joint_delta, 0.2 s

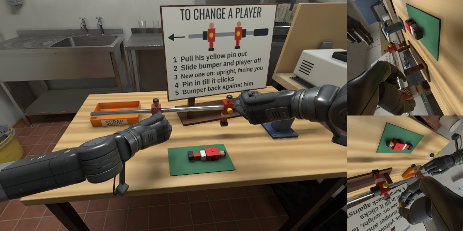R joints 64 49 -27 119 -110 67 77, 570 -187 206, 99 13 -8, -15 81 -57, 6, tips 13 35 124, 24 56 126, 6 55 125, -10 43 56, -22 42 51. L joints 81 45 -76 125 15 -52 -9, 570 71 107, 94 13 -31, -15 99 -3, 29, tips 15 -16 124, 15 -77 126, 6 -43 74, -10 -40 66, -22 -39 59. Torso joints 188. Camera 165 1 437, 81 2 -59, 3 -100 0

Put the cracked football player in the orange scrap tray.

R500500500500500500500494t503521492i497485494m500493496r500500500l500500500 L494490492489467511484501t500499500i500500500m500500500r500500500l500500500
